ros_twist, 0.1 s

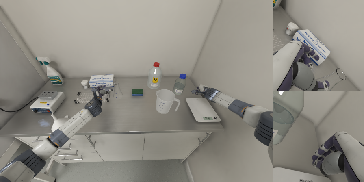R 782 -453 53, 36 -7 -93, 91 -19 37, 0, tips 15 41 124, 21 51 125, 4 49 125, -12 51 122, -28 53 109. L 707 249 141, 82 -51 -26, -53 -85 0, 38, tips 15 -11 125, 15 -83 126, 6 -44 75, -10 -40 66, -22 -39 60. Base. Camera 134 5 638, 74 4 -67, 5 -100 0

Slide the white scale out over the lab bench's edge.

right_twist: {linear: {x: -0.004, y: -0.003, z: -0.089}, angular: {x: 0.00, y: 0.00, z: 0.00}}
right_gripper: {position: 0.000}
right_thumb: {thumb_x: 0.000, thumb_y: 0.000, thumb_z: 0.000}
right_index: {index_x: 0.000, index_y: 0.000, index_z: 0.000}
right_middle: {middle_x: 0.000, middle_y: 0.000, middle_z: 0.000}
right_ring: {ring_x: 0.000, ring_y: 0.000, ring_z: 0.000}
right_little: {little_x: 0.000, little_y: 0.000, little_z: 0.000}
left_twist: {linear: {x: 0.000, y: 0.000, z: 0.000}, angular: {x: 0.00, y: 0.00, z: 0.00}}
left_gripper: {position: 0.038}
left_thumb: {thumb_x: 0.000, thumb_y: 0.000, thumb_z: 0.000}
left_index: {index_x: 0.000, index_y: 0.000, index_z: 0.000}
left_middle: {middle_x: 0.000, middle_y: 0.000, middle_z: 0.000}
left_ring: {ring_x: 0.000, ring_y: 0.000, ring_z: 0.000}
left_little: {little_x: 0.000, little_y: 0.000, little_z: 0.000}
cmd_vel: {linear: {x: 0.000, y: 0.000}, angular: {z: 0.00}}
